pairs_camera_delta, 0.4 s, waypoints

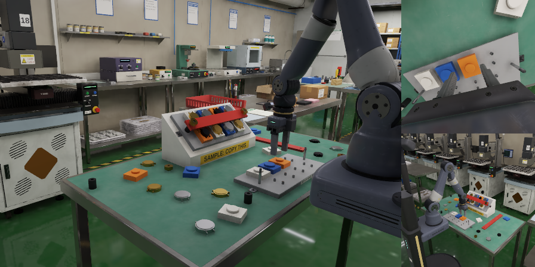R 273 56 1076, -3 96 27, 72 -17 68, 58. Base. Camera 404, 3 -96 -27

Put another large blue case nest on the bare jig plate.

position x=-79 y=-43 z=-32 rotation rx=+0.5 ry=+14.2 rz=+5.0 grip=+8 | base forward=+0 left=+0 turn_left=+0.0
